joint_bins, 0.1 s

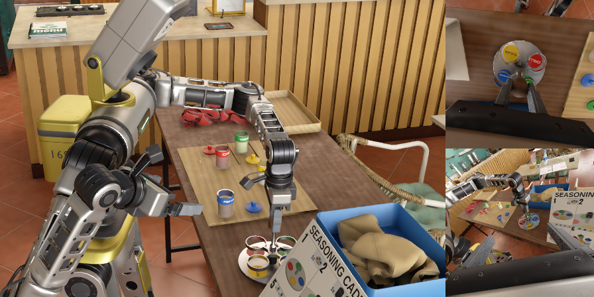R joints -20 49 75 142 -51 92 -9, 234 -266 370, 48 74 -48, 80 -59 -11, 110. L joints 83 14 -92 88 84 -87 85, 437 6 134, -1 1 -100, -19 98 1, 31. Torso joints 483. Base. Camera 416 -1182 949, -9 89 -46, 99 11 2

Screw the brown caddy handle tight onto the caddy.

128 128 128 128 128 128 128 255 128 128 128 128 128 128 83 0 128 128 128 128
